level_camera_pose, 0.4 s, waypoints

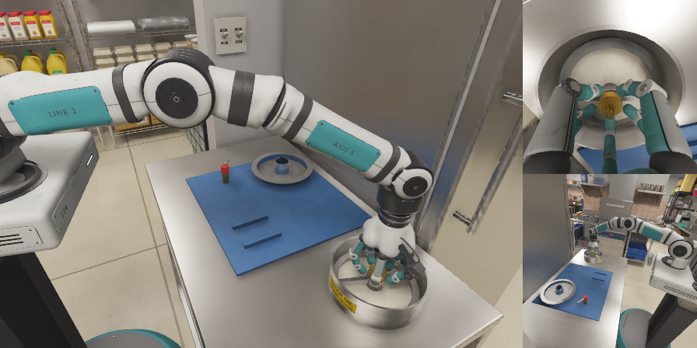R 256 553 468, 0 100 0, -69 0 72, 45, tips 0 -30 146, 29 -9 146, 18 25 147, -18 24 146, -29 -9 146. Base. Camera 1435, 0 54 84, 100 0 0
R564638367500600500431500572045t500500500i500500500m500500500r500500500l500500500 B500500500

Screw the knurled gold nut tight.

R564638367500600500402500521033t500506500i495502500m496494500r504495500l506502500
